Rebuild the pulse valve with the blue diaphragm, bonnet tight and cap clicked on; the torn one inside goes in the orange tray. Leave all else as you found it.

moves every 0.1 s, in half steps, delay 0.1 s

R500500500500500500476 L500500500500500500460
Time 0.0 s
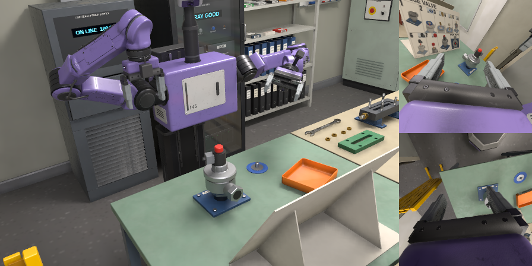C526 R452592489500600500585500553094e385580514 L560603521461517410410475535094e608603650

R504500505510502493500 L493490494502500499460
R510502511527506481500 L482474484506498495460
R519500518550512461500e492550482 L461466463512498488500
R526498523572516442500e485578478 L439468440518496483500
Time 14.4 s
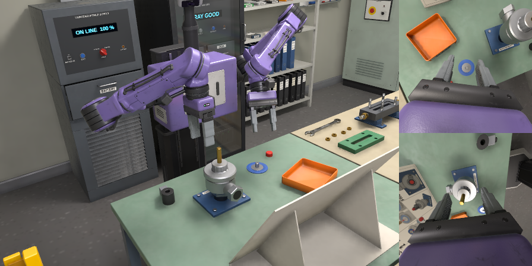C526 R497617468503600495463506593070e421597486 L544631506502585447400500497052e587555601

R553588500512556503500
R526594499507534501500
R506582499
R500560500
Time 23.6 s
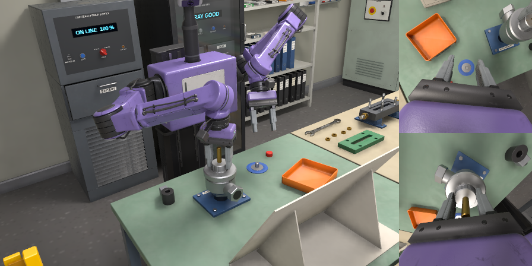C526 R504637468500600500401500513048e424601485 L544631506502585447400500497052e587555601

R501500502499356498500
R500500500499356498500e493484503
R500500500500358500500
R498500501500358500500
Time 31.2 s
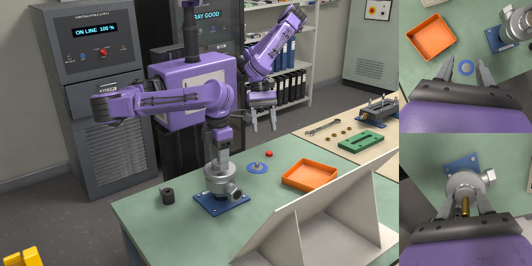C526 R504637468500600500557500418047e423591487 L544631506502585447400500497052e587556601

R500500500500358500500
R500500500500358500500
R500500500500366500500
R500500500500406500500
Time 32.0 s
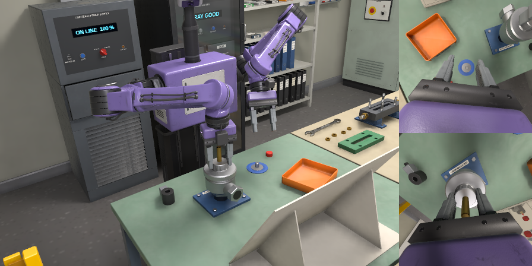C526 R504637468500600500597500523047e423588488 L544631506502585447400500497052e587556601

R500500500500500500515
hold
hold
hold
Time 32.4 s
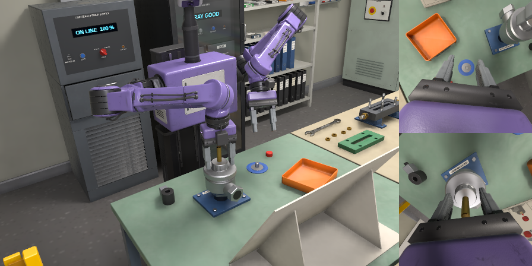C526 R504637468500600500597500523062e423588488 L544631506502585447400500497052e587556601

R500498500500508500500
R500500500500550500500
R500500500500596500500e500516496
R500500500500630500500
R500500500500640500500
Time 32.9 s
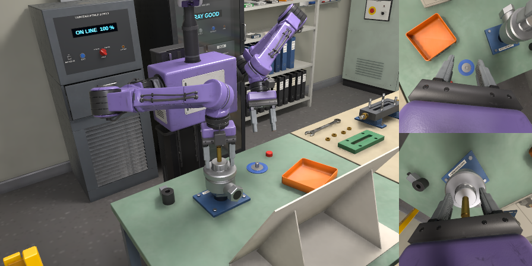C526 R504637468500600500599500487062e423590488 L544631506502585447400500497052e587556601

R500500500500642500500
R500500500500642500500
R500500500500644500500e500520496
R500500500500644500500
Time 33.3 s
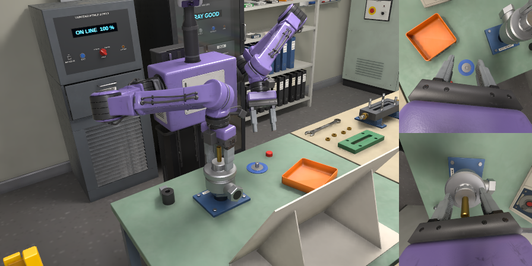C526 R504637468500600500554500416062e423592487 L544631506502585447400500497052e587556601

R499500503500644500500
R500500500500642500500
R500500500498642501500e500524496
R500500500500642500500
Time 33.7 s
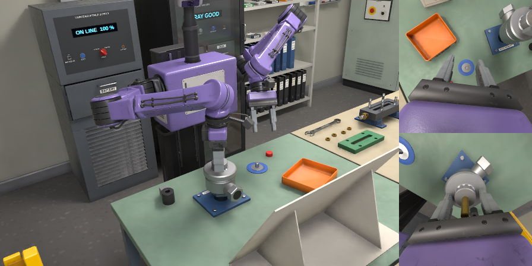C526 R504637468500600500469500405062e423596486 L544631506502585447400500497052e587556601

R500500500500642500500
R500500500500642500500
R500500500500642500500
R501500502500642500500
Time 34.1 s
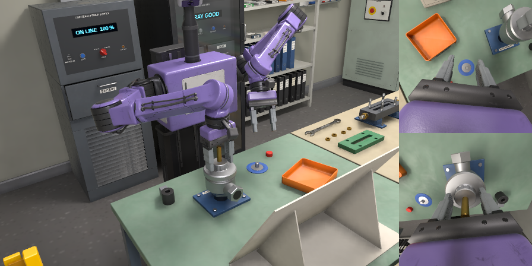C526 R504637467500600500407500463062e424600486 L544631506502585447400500497052e587555601

R501500502500642500500e509528496
R500500500501642502500
R500500500501644502500
R500500500500644500500
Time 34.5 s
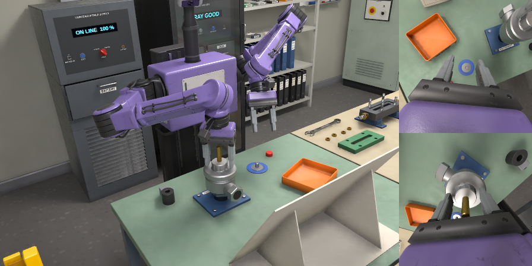C526 R504637468500600500412500548062e425604485 L544631506502585447400500497052e587556601

R501500502500642500500
R498500501500634500500
R498500501501594502500
hold
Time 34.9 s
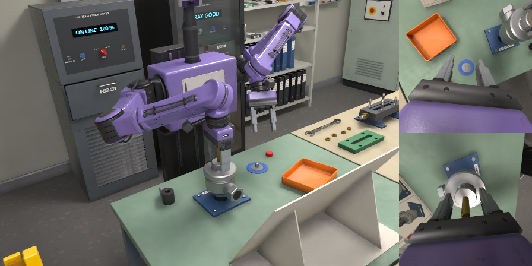C526 R504637468501600500478500598062e426608485 L544631506502585447400500497052e587556601

R501500502500512500500
hold
hold
R500500500500500500460
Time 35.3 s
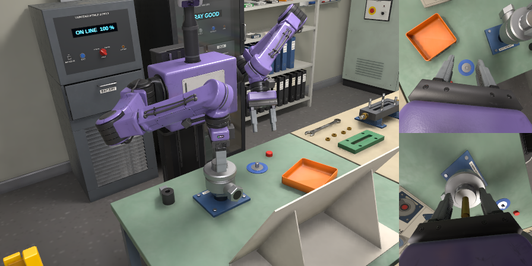C526 R504637468500600500490500599062e426608485 L544631506502585447400500497052e587556601

R500500500500500500460
R500500500500500500460
R500500500500500500490
R500500500500492500490
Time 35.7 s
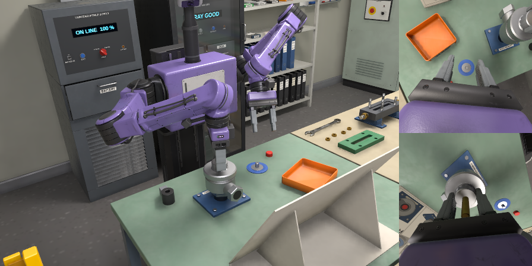C526 R504637468500600500490500599047e426608485 L544631506502585447400500497052e587556601

R500500500500450500490
R500500500500404500500
R500500500500370500500
R500500500500360500500e498478501
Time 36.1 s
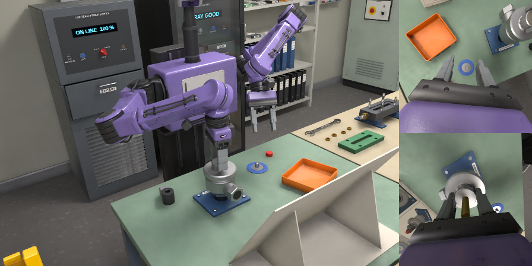C526 R504637468500600500455500590047e425606485 L544631506502585447400500497052e587556601

R500500500500358500500
R500500500500358500500
R500500500500358500500
R500500500500358500500
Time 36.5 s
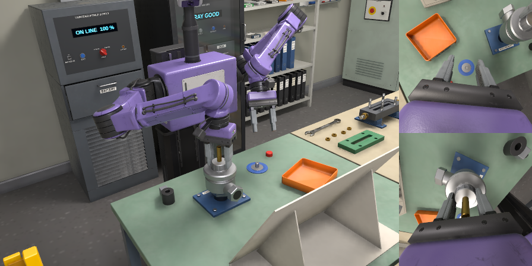C526 R504637468500600500403500523047e424601485 L544631506502585447400500497052e587556601

R500500500500358500500
R500500500500358500500
R500500500500358500500e499484503
R500500500499358498500
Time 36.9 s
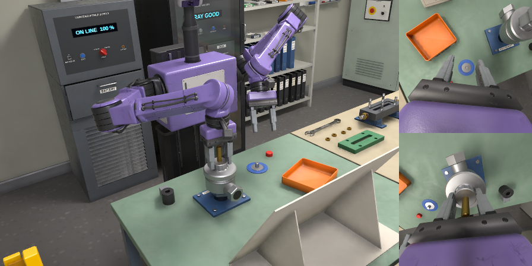C526 R504637468500600500420500440047e424597486 L544631506502585447400500497052e587556601

R500500500499358498500
R500500500499358498500
R500500500500358500500
R500500500500358500500
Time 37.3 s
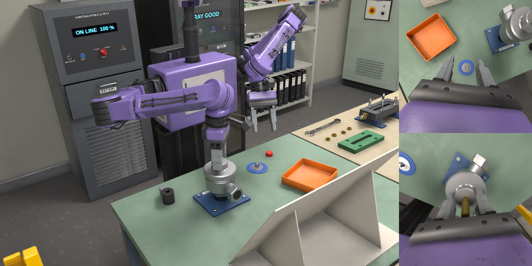C526 R504637468500600500495500400047e423594487 L544631506502585447400500497052e587556601

R500500500500358500500e499488503
R500498500500358500500
R500498500500358500500
R500496500500356500500
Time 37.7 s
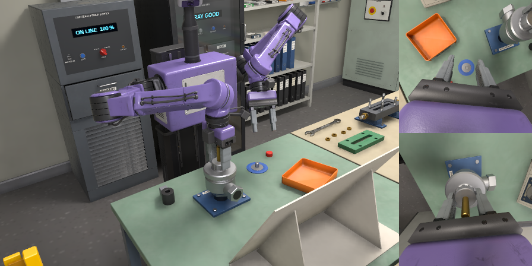C526 R504636468500600500574500432047e423591487 L544631506502585447400500497052e587556601

R500494500500356500500
R500492500500366500500
R500492500500408500500
R500492500500454500500
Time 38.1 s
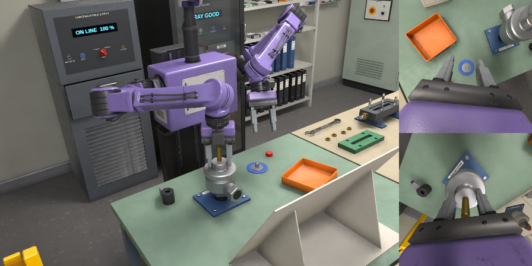C526 R504636468500600500599500511047e423587488 L544631506502585447400500497052e587556601

hold
hold
hold
R500474500500518500500
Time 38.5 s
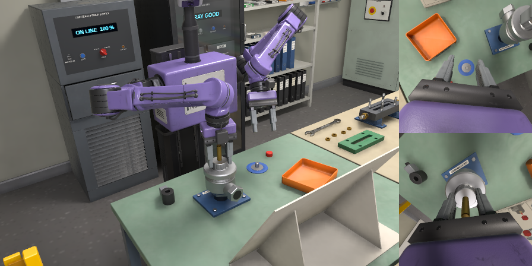C526 R504636468500600500597500522047e423587488 L544631506502585447400500497052e587556601

R498450501500538500500e503488503 L497496499
R491430495500560500500 L485480487500504500500
R478428486500572500500 L469466470500506500500
R454446466500592500500 L444462445500510500500
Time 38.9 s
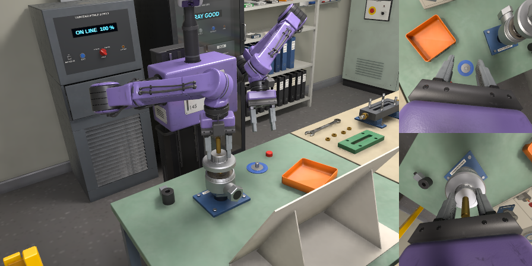C526 R503626467500600500600500492047e423584489 L542628504501585447400500499052e586555599

R430466449500610500500 L421470424500514500500
R417490439500622500500 L405480409500518500500
R416502437500626500500 L400488403500520500500e435518407
R422512441500626500500 L403494404498520501500e430526407
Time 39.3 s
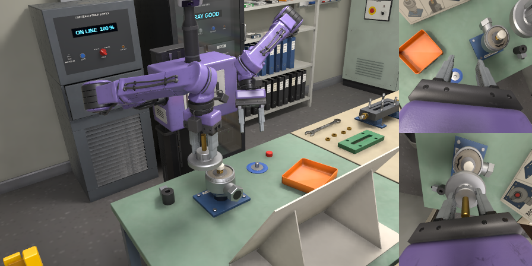C526 R490623457500600500570500429047e415585491 L527624489496585448400501508052e577556584

R426518446500626500500 L404500406499520503500e429534409
R430528449498626501500 L404506408498520501500
R433540451499626503500e468542502 L408514410498518501500
R440556455501626502500e470546503 L424530427498514501500
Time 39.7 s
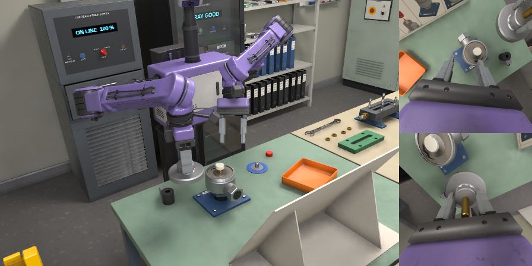C526 R477628447500600500500500400047e408591492 L511624472490585449402500520052e563563568

R447568461500626500500 L447544447
R456582467500626500500 L472550473496504502500
R464592475498624501500 L490548489
R475602483500616500500 L500538500
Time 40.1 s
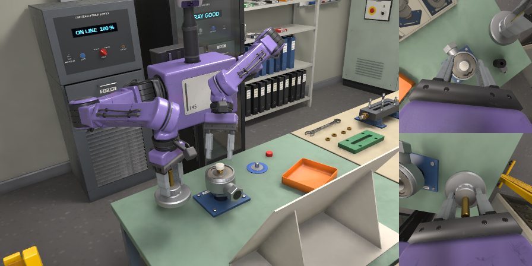C526 R468642440500600500429500429047e404599492 L503632465487585449403500523052e557571561

R482602491500604500500 L501528502
R492586497500574500500 L501516502
R498564501500544500500
R502538504498518501500 L501500502
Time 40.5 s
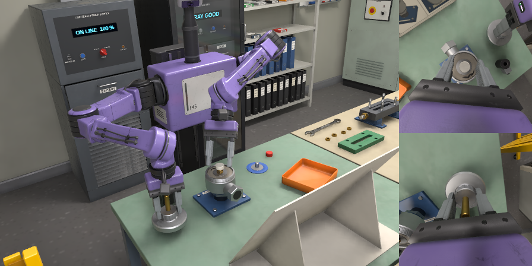C526 R466659439500600500404500473047e402606493 L503637465487585448403500524052e558572561

R502522504
R501510502
hold
hold
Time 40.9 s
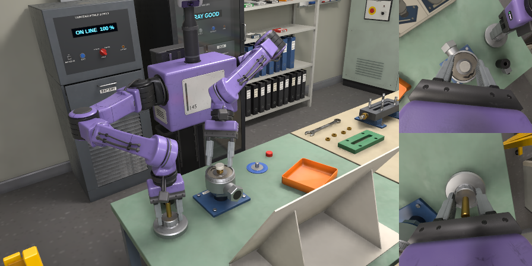C526 R466662439500600500403500475047e402607493 L503636465487585448403500524052e558572561

hold
R501496502500500500500
hold
hold
R501494502 L501498502
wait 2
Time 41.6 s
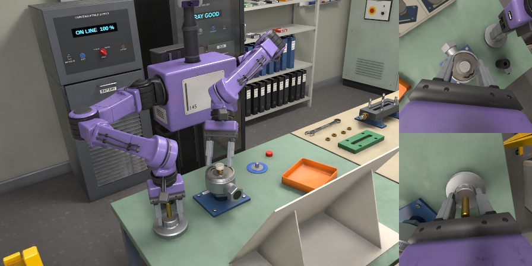C526 R466662439500600500403500475047e402607493 L503636465487585448403500524052e558572561

hold
R501500502500500500523 L501498502500500500460
L501498502500500500460
L501500502500500500463
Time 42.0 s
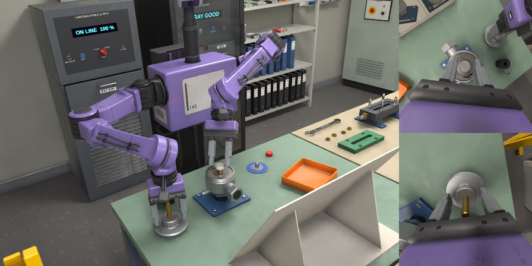C526 R466662439500600500403500475070e402607493 L504636465487585448403500524026e558572561

hold
R500496500 L500496500
R500474500 L500476500
R500446500 L501456506
R501412502 L509446529
